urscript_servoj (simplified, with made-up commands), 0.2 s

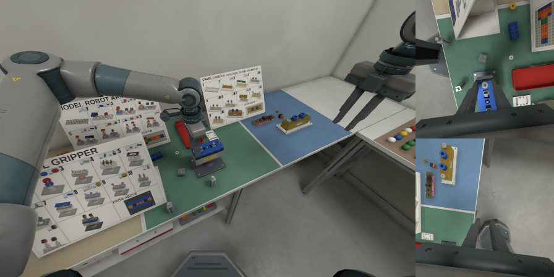R joints 110 70 -88 110 -76 107 108, 499 -440 307, 0 0 -100, -91 -42 0, 28. L joints 100 24 -103 112 -85 78 22, 526 51 139, 0 0 -100, 91 42 0, 38. Torso joints 729. Base. Head 0 46. Camera 136 -2 613, 69 0 -72, 0 -100 0
right: servoj([1.9121, 1.2184, -1.5333, 1.9214, -1.3332, 1.8656, 1.8773])
right: rq_move(198)
left: servoj([1.7380, 0.4120, -1.7910, 1.9538, -1.4878, 1.3697, 0.3794])
left: rq_move(180)
set_torso([0.729])
set_base([0.000, 0.000, 0.0000])
set_head([-0.0001, 0.8012])

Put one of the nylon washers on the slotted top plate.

right: servoj([1.9119, 1.2177, -1.5333, 1.9201, -1.3333, 1.8658, 1.8768])
left: servoj([1.7398, 0.4123, -1.7897, 1.9536, -1.4856, 1.3710, 0.3787])
left: rq_move(181)
